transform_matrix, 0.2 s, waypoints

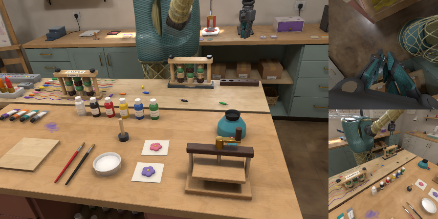R 494 -227 1041, 0 0 -100, -76 64 0, 11. Base. Camera 321 -1849 1467, -20 84 -51, 98 19 -7
matrix: -0.645 -0.764 0.002 0.494 -0.764 0.645 0.001 -0.227 -0.002 -0.001 -1.000 1.041; gripper: 0.011
base: 0.000 0.000 0.000

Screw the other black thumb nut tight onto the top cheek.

matrix: -0.638 -0.770 0.002 0.495 -0.770 0.638 0.000 -0.234 -0.002 -0.001 -1.000 1.052; gripper: 0.000
